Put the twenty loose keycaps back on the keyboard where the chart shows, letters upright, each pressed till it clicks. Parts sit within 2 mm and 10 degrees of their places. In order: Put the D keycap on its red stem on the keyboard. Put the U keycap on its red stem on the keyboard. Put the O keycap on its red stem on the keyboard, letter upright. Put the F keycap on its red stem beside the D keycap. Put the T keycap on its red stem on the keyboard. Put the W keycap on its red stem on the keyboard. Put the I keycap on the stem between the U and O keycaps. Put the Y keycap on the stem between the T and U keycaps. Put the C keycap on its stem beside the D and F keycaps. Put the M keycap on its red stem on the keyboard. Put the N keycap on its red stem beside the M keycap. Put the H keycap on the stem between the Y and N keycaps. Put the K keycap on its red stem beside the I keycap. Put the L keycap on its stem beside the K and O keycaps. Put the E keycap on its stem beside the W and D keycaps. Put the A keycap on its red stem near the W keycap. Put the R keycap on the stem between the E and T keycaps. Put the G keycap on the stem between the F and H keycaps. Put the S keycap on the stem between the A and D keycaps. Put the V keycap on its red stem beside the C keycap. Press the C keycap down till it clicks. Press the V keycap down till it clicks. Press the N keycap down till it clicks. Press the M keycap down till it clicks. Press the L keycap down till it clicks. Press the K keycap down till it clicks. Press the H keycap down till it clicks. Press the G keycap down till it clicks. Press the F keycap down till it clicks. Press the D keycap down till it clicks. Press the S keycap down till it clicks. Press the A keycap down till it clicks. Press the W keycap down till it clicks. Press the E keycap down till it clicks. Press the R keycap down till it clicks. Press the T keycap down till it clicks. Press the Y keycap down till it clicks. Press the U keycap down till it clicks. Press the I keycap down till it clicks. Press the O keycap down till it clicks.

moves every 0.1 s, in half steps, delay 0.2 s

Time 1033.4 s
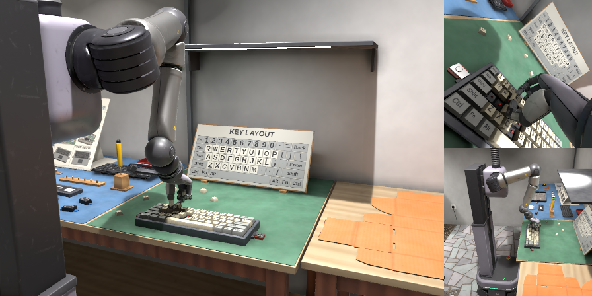C513 R471598495500600500538500592006t515525591i515551592m506537556r491535550e470484490

R498510500e518506499
Re516504499
Rt501503499i500497499
Rt500501500i500499500
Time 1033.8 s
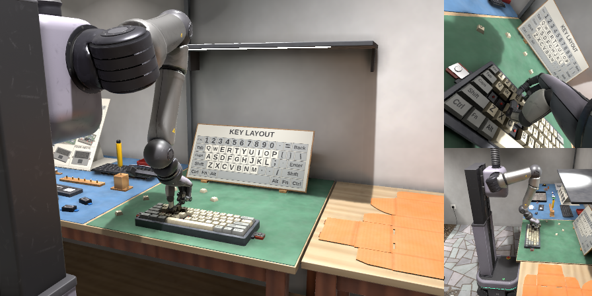C513 R471599495500600500542500591006t515525591i515551592m506537556r491535550e473486490

Rt500499500i500501500
Rt500498500i500502500
Rt500497500i500503500
hold
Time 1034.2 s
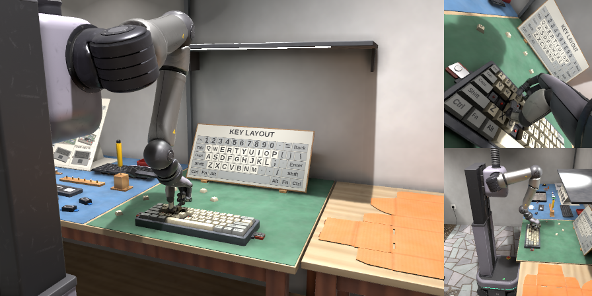C513 R471600495500600500542500591007t515524591i515551592m506537556r491535550e474486490

Rt499500500i500503500m500500503r500499503
Rt500501500m500500505r500499504
Rr500499504
Ri499501500m500500504r500500503
